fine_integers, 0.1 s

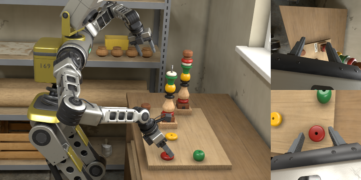R 461 -315 67, 56 22 -80, 36 -93 0, 71. L 376 265 298, 41 24 -88, 90 -21 37, 60. Base. Camera 311 -1813 921, 1 93 -37, 100 1 5
46095,-31465,6733,-28236,-5224,-9471,7068,37620,26451,29847,22619,19144,7468,6042,0,0,0

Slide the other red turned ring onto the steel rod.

46284,-31401,6333,-28234,-5222,-9470,7068,37632,26438,29846,22629,19152,7466,6042,-1,0,-5
